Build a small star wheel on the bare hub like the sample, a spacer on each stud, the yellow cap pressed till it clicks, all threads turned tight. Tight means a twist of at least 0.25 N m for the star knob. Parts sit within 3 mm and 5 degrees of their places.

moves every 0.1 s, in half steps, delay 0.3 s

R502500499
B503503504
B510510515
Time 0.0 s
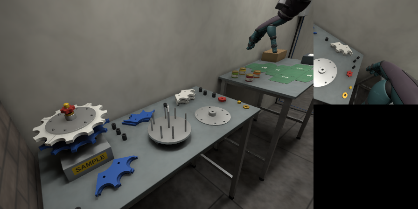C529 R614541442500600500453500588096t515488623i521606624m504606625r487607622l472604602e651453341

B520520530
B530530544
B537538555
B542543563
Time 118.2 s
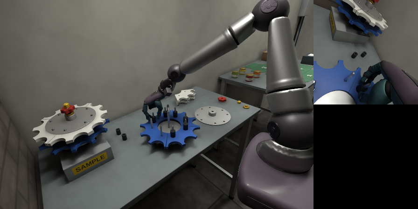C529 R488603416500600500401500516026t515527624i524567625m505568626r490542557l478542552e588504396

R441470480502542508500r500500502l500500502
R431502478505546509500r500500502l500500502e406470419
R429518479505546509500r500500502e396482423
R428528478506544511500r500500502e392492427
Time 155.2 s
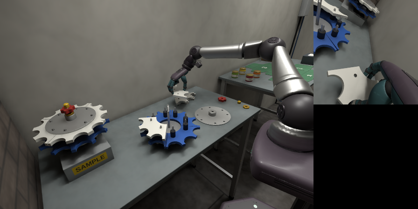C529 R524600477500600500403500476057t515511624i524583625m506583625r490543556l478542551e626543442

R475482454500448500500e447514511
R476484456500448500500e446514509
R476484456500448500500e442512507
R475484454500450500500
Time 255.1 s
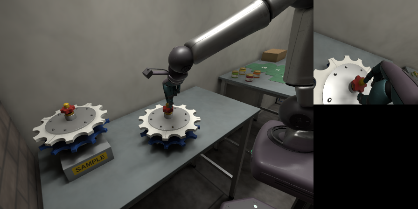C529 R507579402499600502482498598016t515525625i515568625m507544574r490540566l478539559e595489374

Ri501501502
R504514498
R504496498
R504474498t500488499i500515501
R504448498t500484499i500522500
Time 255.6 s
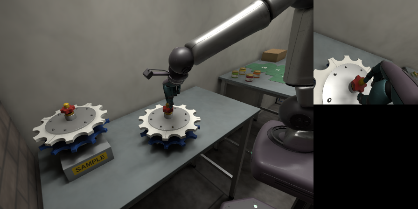C529 R507579402498600503482497598016t515525625i515568625m507544574r490540566l478539559e595489374

R511424483i500517499
R525412459t500493500i500505499
R539420430i499497499
R550434409i499497500
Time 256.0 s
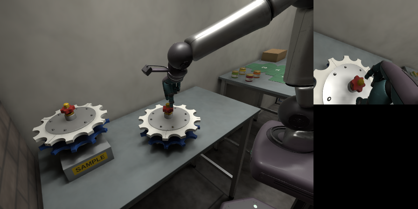C529 R507575402500600501482499598036t515513624i515585626m507544574r490540566l478539559e596489373

R558448398i500498500
R560458394
R556466403
R547474419
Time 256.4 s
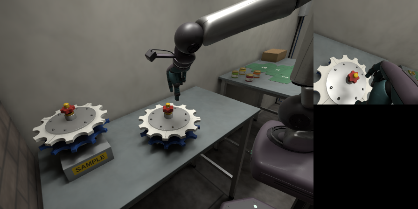C529 R513563391500600501482499598040t515509624i515585625m507544574r490540566l478539559e605488365

R534480445
hold
R509494488
hold
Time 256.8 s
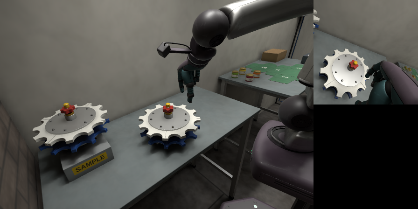C529 R521558376500600501482499598040t515509624i515584625m507544574r490540566l478539559e615488358

hold
R501500502
hold
hold
hold
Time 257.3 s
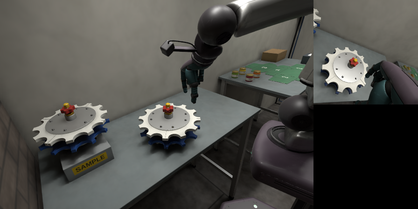C529 R523556373500600500482500598040t515509624i515584625m507544574r490540566l478539559e617488357

R499500503
hold
hold
hold
hold
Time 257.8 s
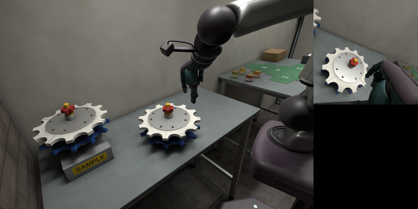C529 R522557373500600500482500598040t515509624i515584625m507544574r490540566l478539559e617488357

hold
hold
hold
hold
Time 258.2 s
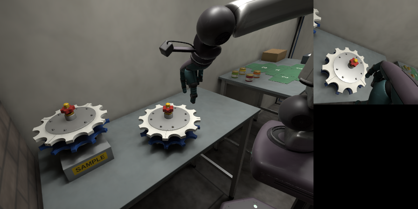C529 R522557373500600500482500598040t515509624i515584625m507544574r490540566l478539559e616488357

hold
hold
hold
hold
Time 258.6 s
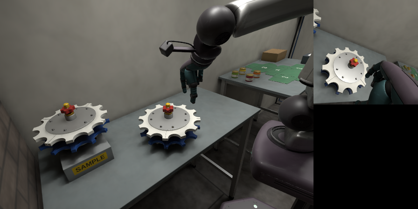C529 R522557373500600500482500598040t515509624i515584625m507544574r490540566l478539559e616488357

done
